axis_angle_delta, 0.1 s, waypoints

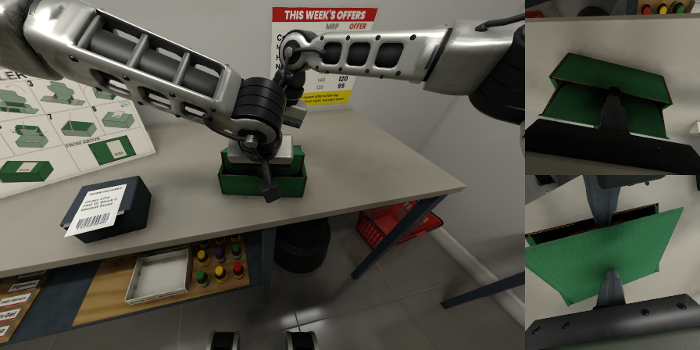R 529 -14 116, 8 26 -96, 4 96 26, 0. L 440 2 100, 52 -2 -85, 4 100 0, 0. Base. Head 0 42. Camera 123 0 364, 74 0 -67, 0 -100 0

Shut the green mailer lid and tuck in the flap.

right position: -0.2 0.0 -0.6; rotation: -0.35 0.90 0.24 0.4
left position: -0.1 0.0 -0.2; rotation: -0.18 -0.92 0.36 0.3; gripper: 0.0
base: 0.0 0.0 0.0
head: 0.7 0.0
